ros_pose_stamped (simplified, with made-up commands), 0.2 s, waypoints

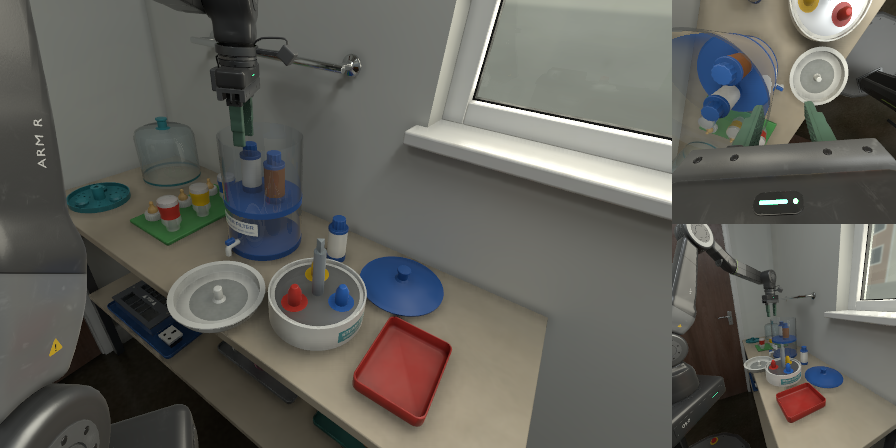R 317 474 1071, 0 0 -100, -40 -91 0, 50. Base. Camera 230 -166 1297, 35 76 -55, 93 -37 8
pose: {position: {x: 0.3166, y: 0.4741, z: 1.0707}, orientation: {x: 0.978, y: -0.207, z: 0.000, w: 0.002}}
gripper: {position: 0.0498}
base: {forward: 0.0000, left: 0.0000, turn_left: 0.000}

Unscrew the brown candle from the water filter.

pose: {position: {x: 0.3594, y: 0.5138, z: 1.0788}, orientation: {x: 0.942, y: -0.337, z: 0.003, w: 0.000}}
base: {forward: -0.0001, left: 0.0000, turn_left: 0.000}
